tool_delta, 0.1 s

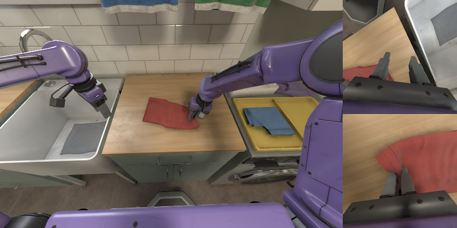R 108 511 376, -23 97 2, -97 -23 7, 13. L -268 371 306, 0 100 0, -80 0 60, 45. Base. Head -2 52. Camera 565, 0 79 62, 100 0 0

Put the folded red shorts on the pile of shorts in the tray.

R500501496501500500493 L500500500 B500500500
